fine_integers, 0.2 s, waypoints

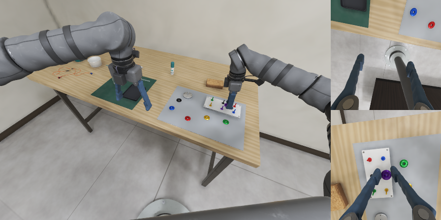R 540 -394 71, -8 -16 -98, -90 44 0, 28. L 484 84 190, 0 0 -100, -48 -88 0, 124. Camera 98 -8 562, 66 -7 -75, -10 -100 0
53990,-39356,7056,15758,-25342,1491,2820,48446,8378,18975,-30421,7841,-8,12400

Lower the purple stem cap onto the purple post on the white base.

55570,-38330,7093,15771,-25348,1522,2421,48447,8379,18979,-30425,7842,-11,12400
